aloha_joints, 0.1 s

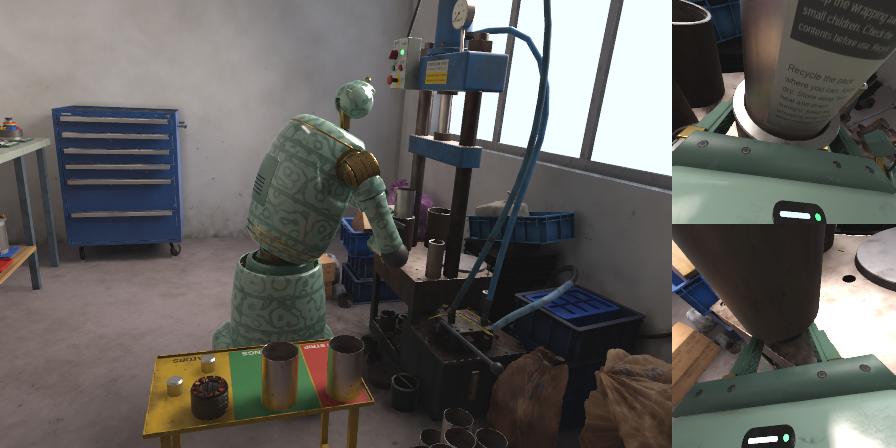R joints 52 12 -79 91 -15 -50 -102, 554 107 477, 71 53 -46, 60 -80 1, 60. L joints 51 56 -59 120 2 -23 -117, 598 130 604, 71 -62 -34, -64 -76 4, 106. Torso joints 37. Base. Camera -425 -1518 1141, 38 88 -28, 93 -38 5
[0.893, 0.973, -1.037, 2.101, 0.027, -0.405, -2.035, 0.96, 0.910, 0.202, -1.374, 1.582, -0.268, -0.870, -1.776, 0.55, 0.037, 0.000, 0.000, 0.000]

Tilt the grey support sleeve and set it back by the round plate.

[0.907, 1.002, -1.020, 2.198, 0.083, -0.465, -2.081, 0.87, 0.935, 0.217, -1.359, 1.681, -0.196, -0.934, -1.813, 0.54, 0.038, 0.000, 0.000, 0.000]
